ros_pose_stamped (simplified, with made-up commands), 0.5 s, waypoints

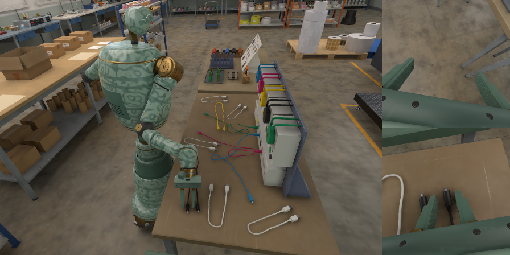R -272 -590 879, -54 -39 -75, -60 80 1, 32. L 364 404 1038, 66 1 -75, 1 -100 0, 110. Base. Camera -657 -984 1674, 60 54 -58, 64 -77 -5
right_pose: {position: {x: -0.2718, y: -0.5898, z: 0.8795}, orientation: {x: 0.298, y: -0.886, z: 0.106, w: 0.338}}
right_gripper: {position: 0.0318}
left_pose: {position: {x: 0.3638, y: 0.4037, z: 1.0375}, orientation: {x: -0.937, y: -0.002, z: -0.350, w: 0.003}}
left_gripper: {position: 0.1100}
base: {forward: 0.0000, left: 0.0000, turn_left: 0.000}

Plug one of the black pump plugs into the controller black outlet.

right_pose: {position: {x: -0.2718, y: -0.5898, z: 0.8773}, orientation: {x: 0.298, y: -0.886, z: 0.106, w: 0.338}}
right_gripper: {position: 0.0000}
left_pose: {position: {x: 0.3639, y: 0.4036, z: 1.0375}, orientation: {x: -0.937, y: -0.002, z: -0.350, w: 0.003}}
base: {forward: 0.0000, left: -0.0001, turn_left: 0.000}
